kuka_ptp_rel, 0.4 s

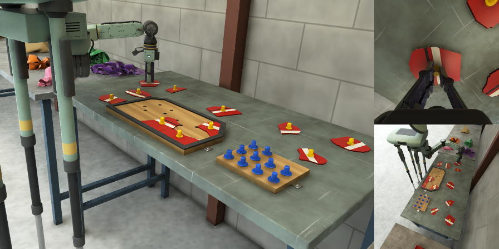R joints -63 96 83 101 -98 -97 12, 720 104 26, -1 0 -100, -77 -63 0, 11. Torso joints 618. Base. Camera -447 -1044 446, 74 56 -37, 62 -78 6

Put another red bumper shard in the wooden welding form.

PTP_REL {A1 0.34, A2 3.55, A3 -5.28, A4 2.73, A5 -5.05, A6 -3.68, A7 0.34}
GRIP(0.0)
SET_torso({t1 2.0})
